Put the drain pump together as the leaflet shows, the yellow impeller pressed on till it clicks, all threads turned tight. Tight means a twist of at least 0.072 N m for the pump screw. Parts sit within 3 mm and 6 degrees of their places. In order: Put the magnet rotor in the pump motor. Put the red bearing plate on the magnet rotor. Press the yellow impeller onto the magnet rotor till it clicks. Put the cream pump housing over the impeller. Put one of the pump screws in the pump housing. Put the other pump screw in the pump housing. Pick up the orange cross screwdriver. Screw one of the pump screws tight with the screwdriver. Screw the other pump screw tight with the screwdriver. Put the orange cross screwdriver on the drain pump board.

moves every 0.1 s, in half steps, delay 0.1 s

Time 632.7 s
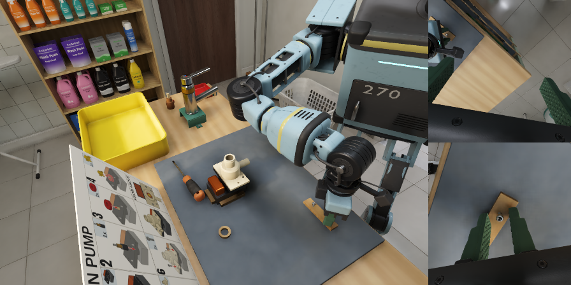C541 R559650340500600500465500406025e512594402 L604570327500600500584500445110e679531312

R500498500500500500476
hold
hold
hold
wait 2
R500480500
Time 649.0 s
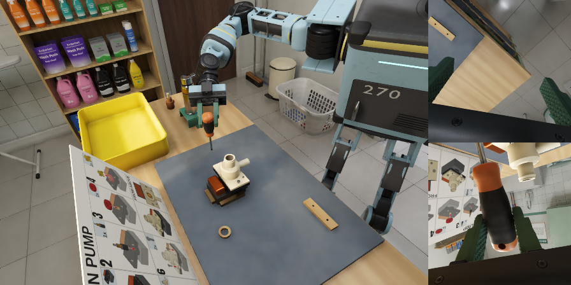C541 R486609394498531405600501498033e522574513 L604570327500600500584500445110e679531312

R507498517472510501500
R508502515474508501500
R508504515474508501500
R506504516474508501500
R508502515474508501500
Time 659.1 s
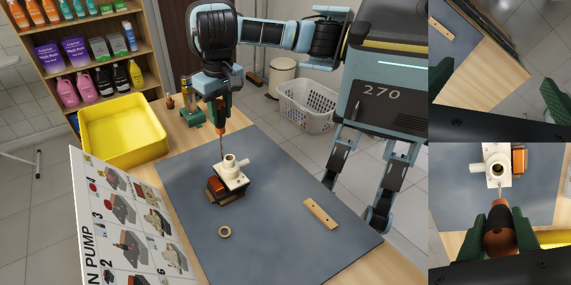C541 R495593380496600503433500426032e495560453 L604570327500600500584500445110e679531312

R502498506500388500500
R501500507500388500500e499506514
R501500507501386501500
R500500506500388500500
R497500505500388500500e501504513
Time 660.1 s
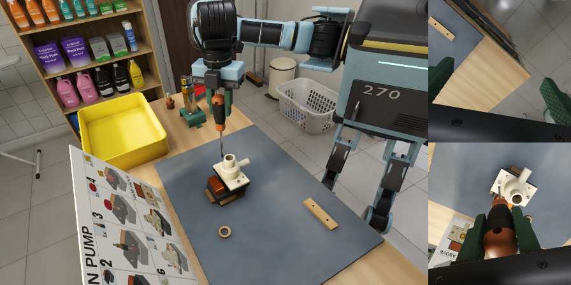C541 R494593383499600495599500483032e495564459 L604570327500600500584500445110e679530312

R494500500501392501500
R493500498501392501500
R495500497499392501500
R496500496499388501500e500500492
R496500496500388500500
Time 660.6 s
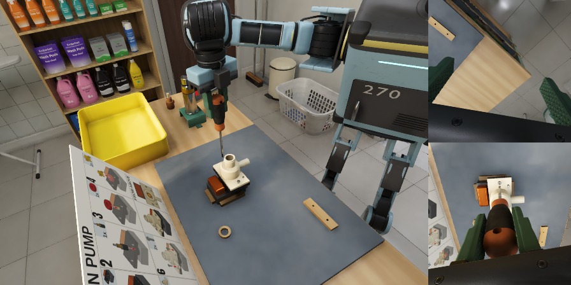C541 R493593383503600497565500576032e495565457 L604570327500600500584500445110e679530312

R498498494500388500500
R499500493500386503500e499500484
R499500493500388503500
R500500494500410500500
R500502497500454500500
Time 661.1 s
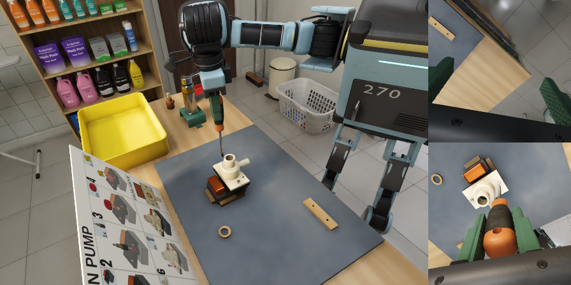C541 R492593381504600502466500594032e494565452 L604570327500600500584500445110e679530312

hold
R500498500500498500500
hold
R500500500
R500508500
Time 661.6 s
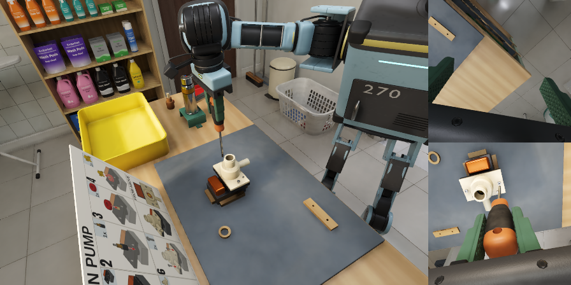C541 R492593381504600502454500589032e494565452 L604570327500600500584500445110e679530312

R500524500
R500532500
R501526499
R501516501500522500500e500500508
R500508506500568500500e501496516
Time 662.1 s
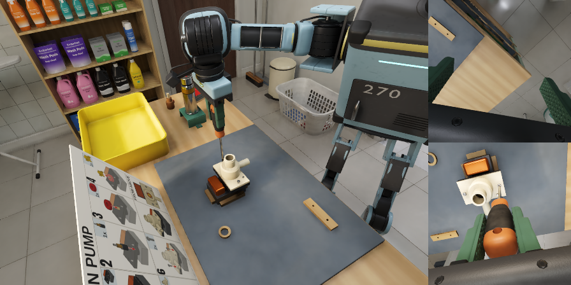C541 R492598381504600502456500590032e494567454 L604570327500600500584500445110e679530312

R500506506500604500500e500498518
R500508506500614497500
R501506504500614497500e499494520
R504506504500614500500e502490520
R504506504500612500500
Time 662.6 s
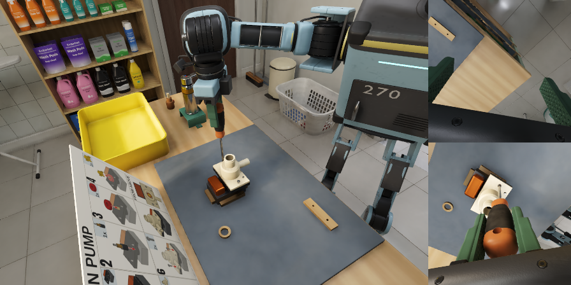C541 R493598383504600498549500587032e495566458 L604569327500600500584500445110e679530312

R504506502499610499500e502496514 Le501500501
R504506502499610499500
R506506500499612499500
R506506498499610499500
R504506496499612499500e501496501
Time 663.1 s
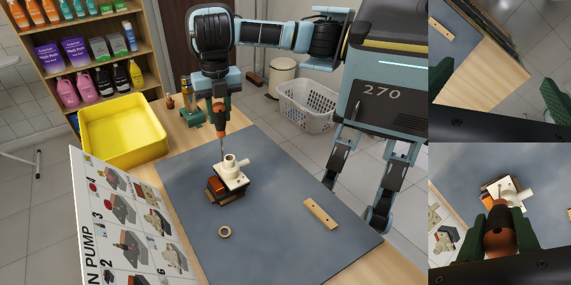C541 R494598383499600495600501501032e495565460 L604569327500600500584500445110e679530312

R504506496499612499500
R503506495500612500500
R503506495500610500500e500494492
R502506493500610500500
R502506493500612500500
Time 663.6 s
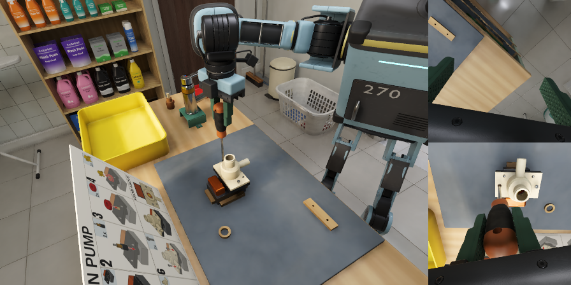C541 R496598382496600498550501414032e495563458 L604570327500600500584500445110e679530312

R499506493500614500500e501492489
R496506493499616499500
R496506493500616500500
R495506494500616500500e501494489
R493506495500618500500e502490496
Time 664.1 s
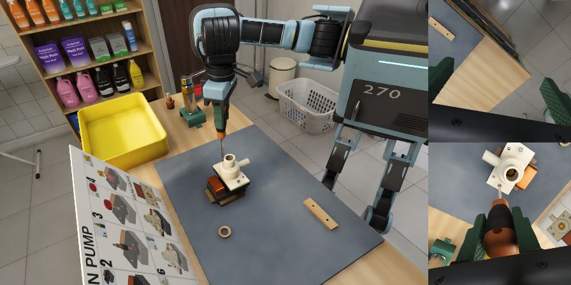C541 R495598380496600503447501415032e495561454 L604570327500600500584500445110e679530312

R495506497500612500500
R496500498500568500500
R500490500500512500500
R501476501499454501500
R505466503499412501500
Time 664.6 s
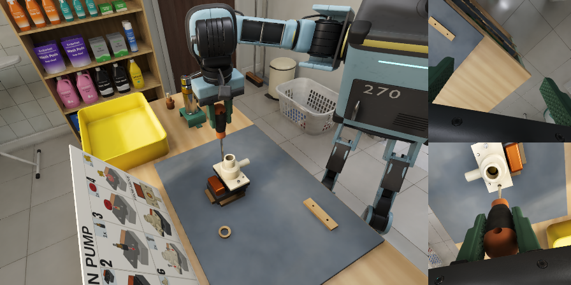C541 R494596380498600504414500448032e495560453 L604570327500600500584500445110e679530312

R507476505500392500500e501494501
R504492504501388501500e501498510
R502500506500388500500e500504508
R501500507500388500500
R500500506500386500500
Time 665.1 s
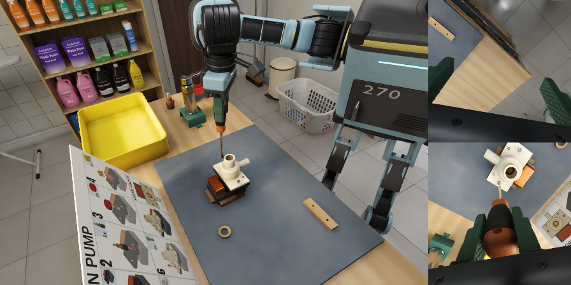C541 R496593381495600500492500400032e495560456 L604569327500600500584500445110e679530312

R498500507501388501500
R498500507501388501500e501504516
R497500505500388500500
R496498504500388500500
R494500502500390500500
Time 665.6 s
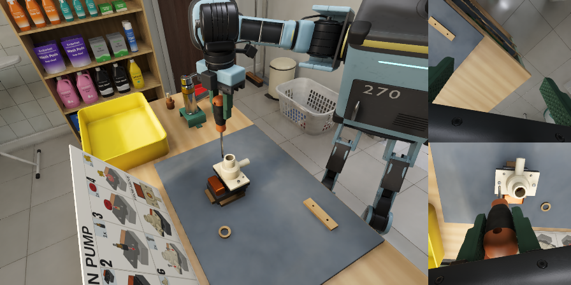C541 R495593383497600496584500445032e495563458 L604570327500600500584500445110e679530312

R494500502499392501500e501500507
R494500502499392501500
R494498500500392503500
R495500497501392501500
R495500497501392501500
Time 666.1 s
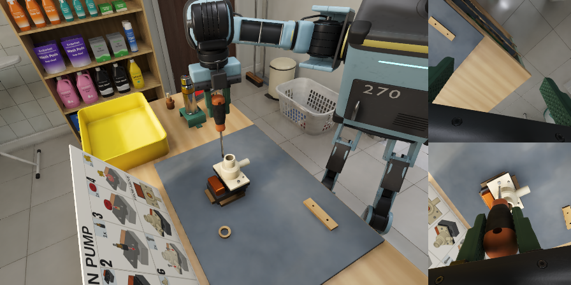C541 R493593383502600496590500544032e495564458 L604570327500600500584500445110e679530312

R495500497500390500500e500498492
R496500496499388501500
R498498494499386501500
R499500493501386501500
R499500493500386500500e501498483
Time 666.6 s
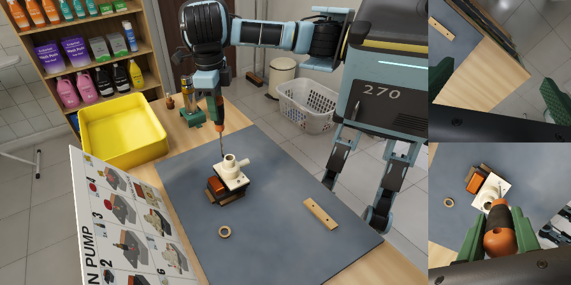C541 R492593382505600500494500600032e494565454 L604570327500600500584500445110e679530312

R500502494500414500500
R500500497499458501500
hold
hold
hold
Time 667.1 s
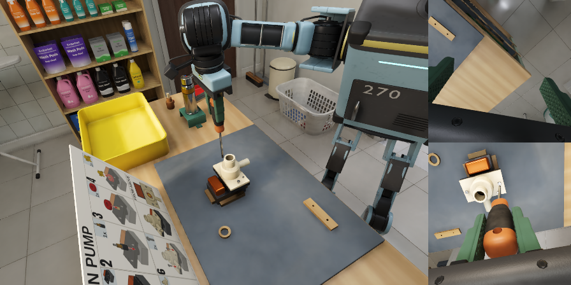C541 R492593381504600502456500590032e495564453 L604570327500600500584500445110e679530312

R503514500
R503528500
R501528501
R499520501500506500500
R500512503500548500500
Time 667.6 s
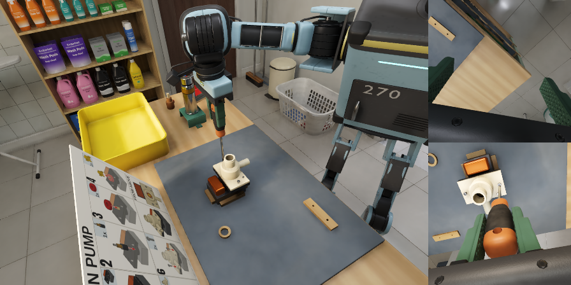C541 R492598381504600502457500590032e494566454 L604570327500600500584500445110e679530312

R500506506501592499500e499498514
R500506506500612497500
R500506506500616497500
R502506506500614497500e499500517
R504506504499612499500
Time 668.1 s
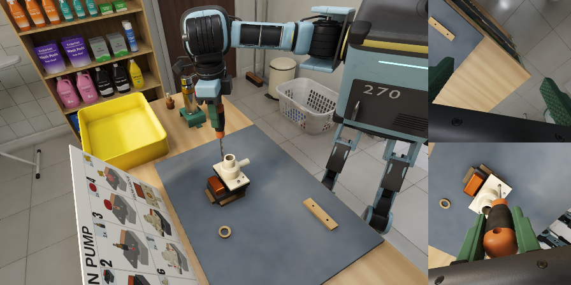C541 R493598382504600498543500590032e495566458 L604570327500600500584500445110e679530312

R505506503500612500500
R506506500500610497500e500496508
R506506500500610497500 Le497506497
R506506500499612499500
R506506498499612499500e503498503
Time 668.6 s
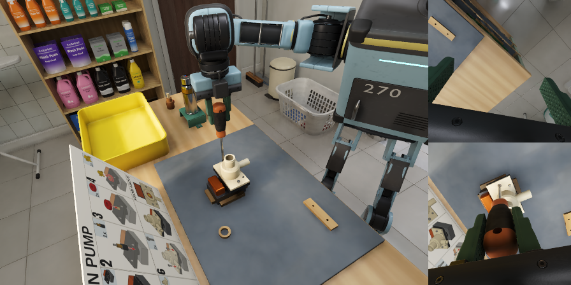C541 R494599383500600495600501508032e495566460 L604570327500600500584500445110e679531312

R504506496499610499500
R503506495499610499500
R503506495499610499500e500496492
R502506493499612499500
R502506493500616500500
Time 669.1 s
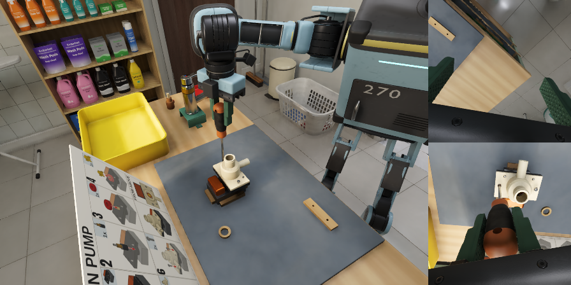C541 R496599382496600498557500418032e495564458 L604570327500600500584500445110e679531312

R499506493500618500500e501492486
R498506494499616499500
R498506494499616499500
R496506493500616500500e501494489
R495506494501616499500e502488490
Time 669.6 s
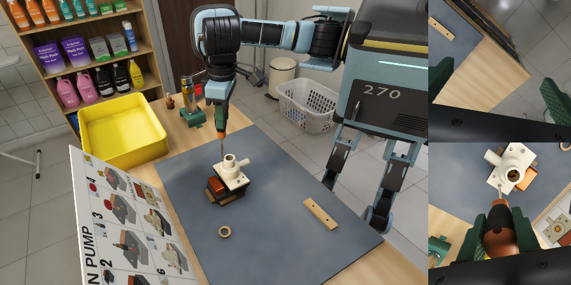C541 R495599381496600502453500412032e495562454 L604570327500600500584500445110e679531312

R493506495500616497500
R496502498500584500500
R499492501500530500500
R501480501500470500500
R504468502500422500500
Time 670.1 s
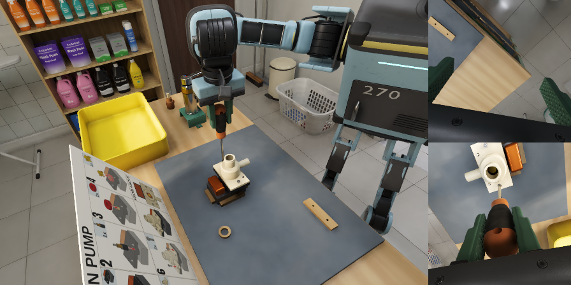C541 R494598380498600504409500458032e495561453 L604570327500600500584500445110e679531312

R505472503500396500500e501492501
R504488504500388500500e501496510
R502498506500386500500
R502500506500388500500
R501498507499388501500
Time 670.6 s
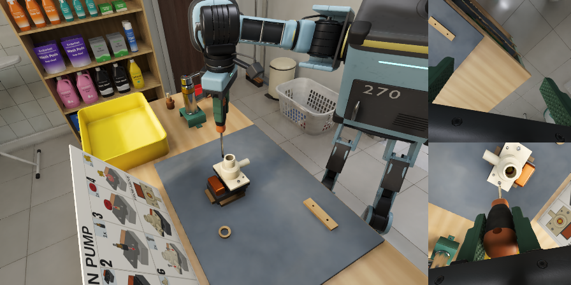C541 R496593381496600500496500400032e495561455 L604570327500600500584500445110e679531312

R498500507500388503500e500504518
R497500505501386501500
R498500504500386500500
R496502504500390500500
R494500505501392501500e501502510
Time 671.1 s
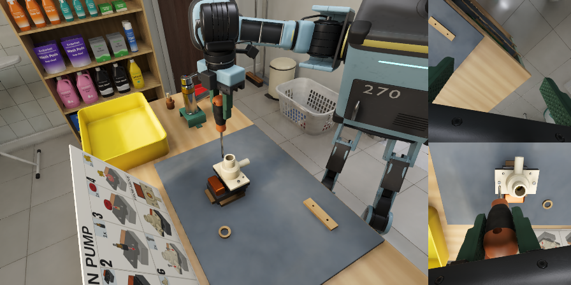C541 R495593383497600496580500440032e495564458 L604570327500600500584500445110e679531312

R494498502501392501500
R494498500499392501500
R494500500500390500500
R494500500500392500500
R495500497499392501500e500498492
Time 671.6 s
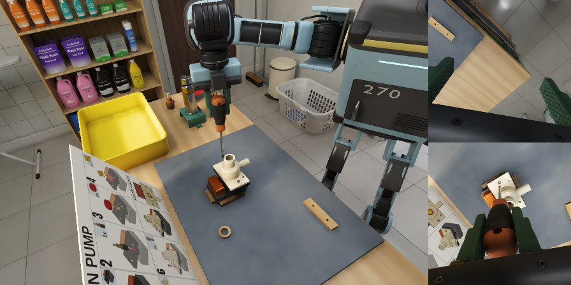C541 R493593383502600496588500547032e495565458 L604570327500600500584500445110e679531312

R496500496500390503500
R496500496500388503500
R498502494500386500500
R498500494500386500500e498500483
R500500494500386500500
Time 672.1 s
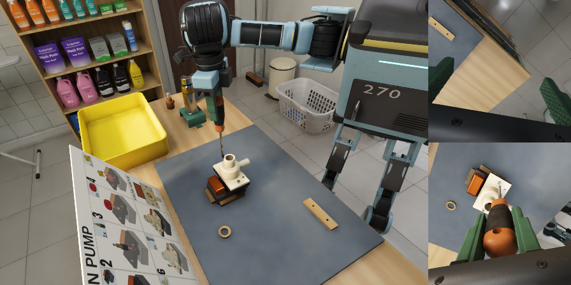C541 R492593382505600499512500599032e494565454 L604570327500600500584500445110e679530312

R502498496499402501500
R502500496499444501500e500496494 Le499500501
hold
R500498500500498500500
hold
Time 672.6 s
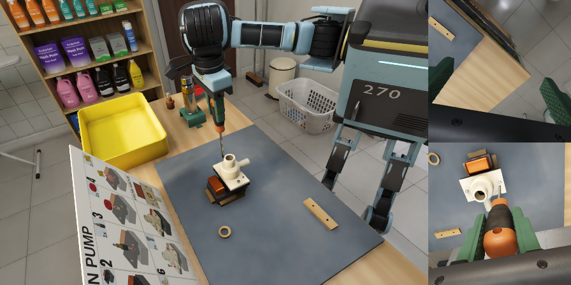C541 R493593381504600502456500590032e494565453 L604570327500600500584500445110e679530312

R500504500
R499518501
R499528501
R499528501
R499520501500514500500
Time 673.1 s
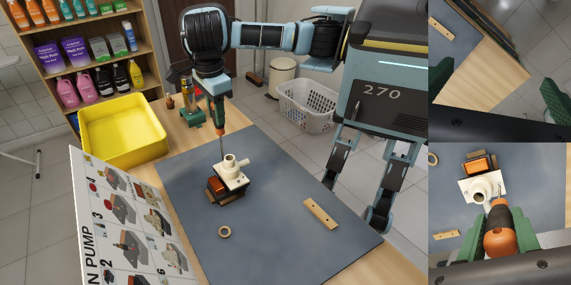C541 R492597381504600502456500590032e494567454 L604570327500600500584500445110e679530312

R500510503500558500500
R500506506501598499500
R500506506501614499500e500498518
R502506506501616499500
R502506506501614499500
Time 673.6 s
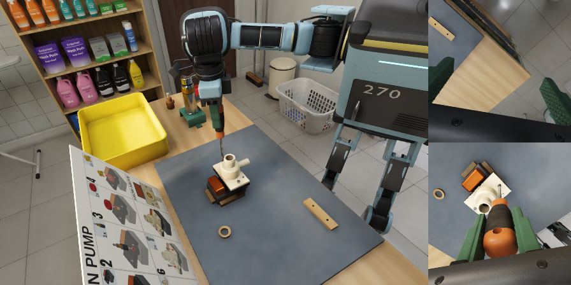C541 R493599382504600498537500593032e494567457 L604570327500600500584500445110e679530312

R504506504499612499500
R503506503499610499500e499496514
R504506502501610499500
R504506499501612499500
R504506499500612500500
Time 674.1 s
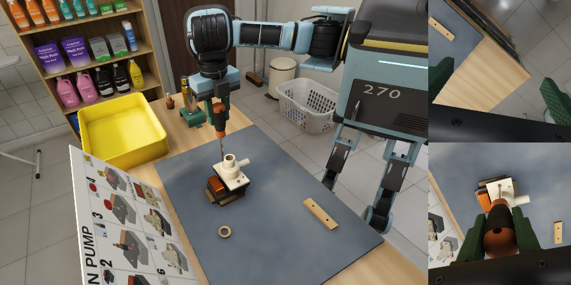C541 R494599383501600496597500525032e495567460 L604570327500600500584500445110e679530312

R504506499500612500500e500494503
R503506497499610499500
R503506497500612500500
R503506495500612500500
R500506494500610500500e500492492 Le501500501
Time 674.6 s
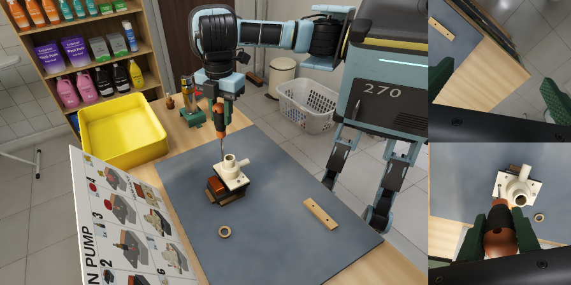C541 R495599383497600497570500428032e495566458 L604570327500600500584500445110e679530312

R500506494500610500500
R500506494500612500500
R498506494500614500500
R496506496500616500500e501492489 Le499500501
R495506494500616500500
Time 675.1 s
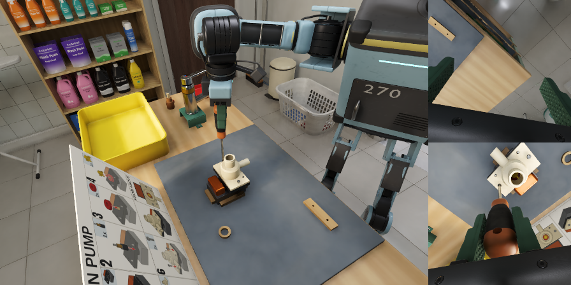C541 R495599381496600501471500404032e495564455 L604570327500600500584500445110e679530312

R495506497500616500500
R495506497500614500500e500496492
R496500498501578499500
R497490500503524500500
R501478501501464501500
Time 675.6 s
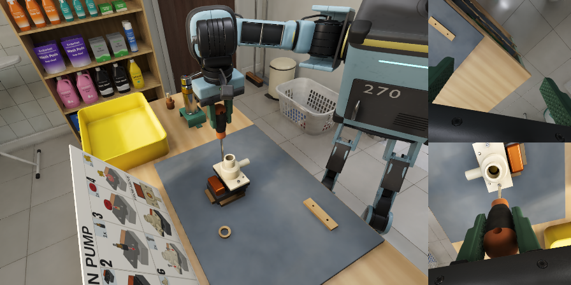C541 R494599380499600504407501462032e495562453 L604570327500600500584500445110e679530312

R504468504499418501500
R505474503500394500500e501494504
R504488504500388500500e501496507
R501498504500388500500e501500513
R501500507500388500500
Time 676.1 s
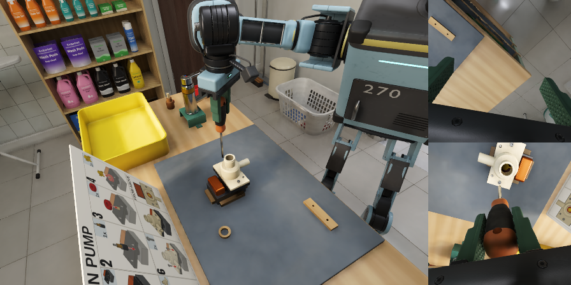C541 R495593381496600502467500406032e495562454 L604570327500600500584500445110e679530312

R501498507499388501500
R500500506500388503500
R498500504501388501500
R496500504501386501500e501502510
R496500504500388500500
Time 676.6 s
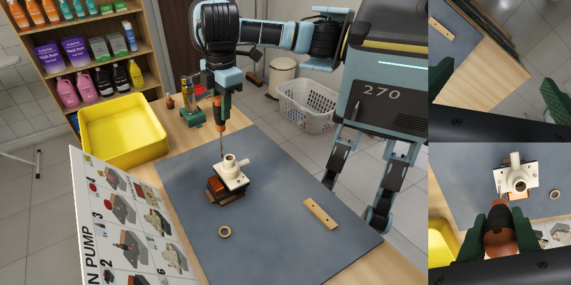C541 R495593383496600497575501434032e495564458 L604570327500600500584500445110e679530312

R496500504500390500500
R494500502500392500500
R494500500501394501500e500502500
R494500500500392503500
R496500498499392501500
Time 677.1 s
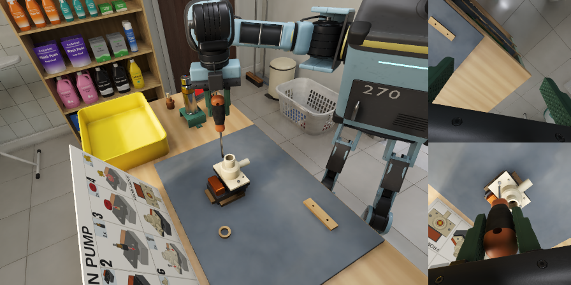C541 R494593383501600496598500520032e495565458 L604569327500600500584500445110e679530312

R496500498500390500500e500502492
R496500496501388501500
R496500496500388503500
R498500494500386500500e498500486
R498498494500386500500
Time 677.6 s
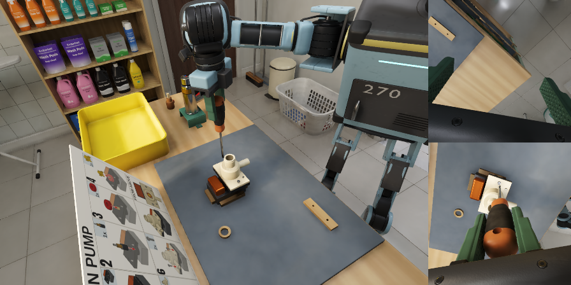C541 R492593382504600498531500595032e494566455 L604570327500600500584500445110e679530312

R500500494499388501500
R500500494499406501500e499500490
R500500497500448500500
hold
hold
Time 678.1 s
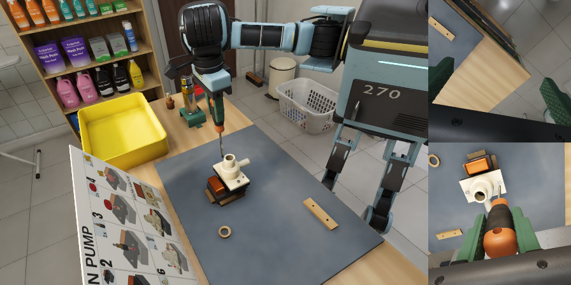C541 R492593381505600502456501590032e494566452 L604570327500600500584500445110e679530312

R500516500500500500500
R500530500
R500530500
R500522500500508500500
R500512503500548500500
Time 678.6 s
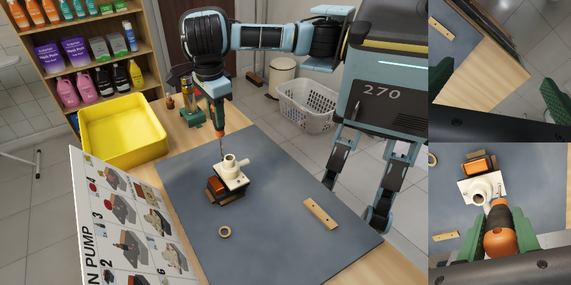C541 R492599381505600502456501590032e494568454 L604570327500600500584500445110e679530312

R500506506500592500500e501498516
R500508506501612499500
R500508506501616499500
R502506506501614499500e501498516
R504506504500612500500
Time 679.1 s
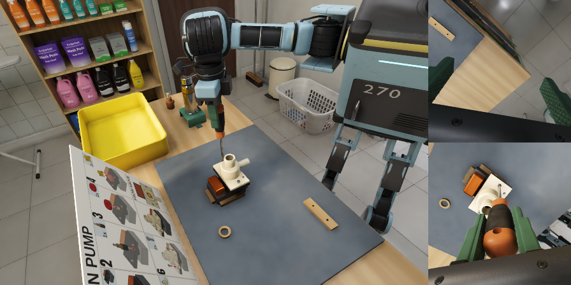C541 R493599382504600498543500590032e494568458 L604570327500600500584500445110e679530312

R503506503500610500500
R504506502500610497500
R503506500499612499500e500494508
R504506499500612500500
R504506499500612500500
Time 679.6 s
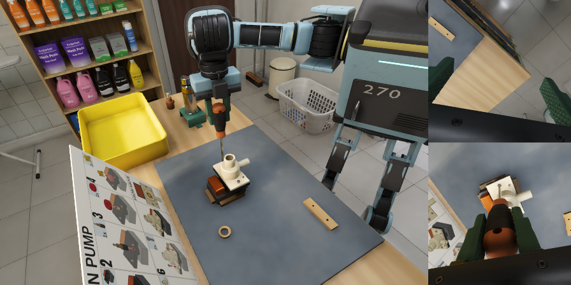C541 R494599383500600495600500498032e495567460 L604570327500600500584500445110e679530312

R503506497500612500500
R502506496500612500500e498496494
R502506496500612500500
R502506496500612500500
R500506494500610500500e498494489
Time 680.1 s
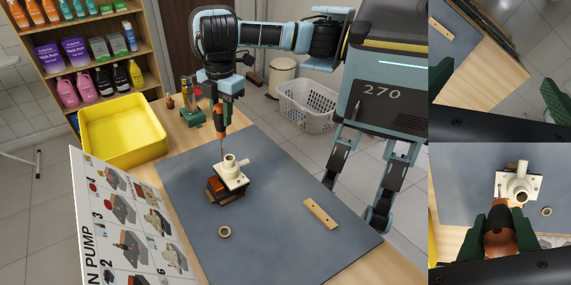C541 R495599382496600498557500418032e495566458 L604570327500600500584500445110e679530312

R499506493500612500500
R498506494500614500500
R498506494500616500500e501494489 Le501500501
R496506496500616500500 Le497506497
R495508497500616500500
